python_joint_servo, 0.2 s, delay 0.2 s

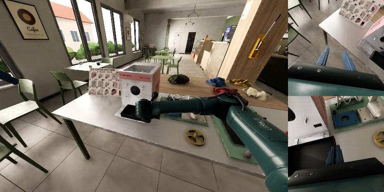R joints 85 30 -93 109 -139 101 106, 530 -152 158, 61 -36 -70, -50 -87 0, 2. L joints 147 68 -120 100 -86 76 30, 510 380 412, 64 0 -77, 0 -100 0, 43. Torso joints 378. Base. Camera 118 -19 531, 85 -18 -50, -20 -98 0
right.servo_j([1.479, 0.526, -1.621, 1.901, -2.429, 1.762, 1.853])
right.gripper.move(0.002)
left.servo_j([2.573, 1.183, -2.089, 1.750, -1.497, 1.324, 0.522])
left.gripper.move(0.043)
torso.move(0.378)
base.move(0.000, 0.000, 0.000)

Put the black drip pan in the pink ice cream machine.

right.servo_j([1.396, 0.283, -1.665, 1.552, -2.502, 1.631, 1.843])
right.gripper.move(0.000)
left.servo_j([2.575, 1.180, -2.087, 1.746, -1.494, 1.327, 0.521])
torso.move(0.376)
